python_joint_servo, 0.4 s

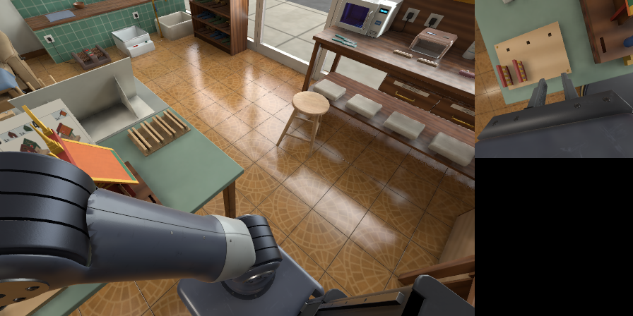R joints -62 39 77 -24 56 77, 373 437 136, 38 -1 -93, -3 -100 0, 32. Torso joints 466. Base. Camera -6 102 684, 43 -43 -79, -70 -71 0
arm.servo_j([-1.090, 0.687, 1.349, -0.426, 0.974, 1.335])
arm.gripper.move(0.032)
torso.move(0.466)
base.move(0.000, 0.000, 0.000)

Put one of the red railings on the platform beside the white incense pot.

arm.servo_j([-1.118, 0.918, 0.990, -0.391, 1.097, 1.295])
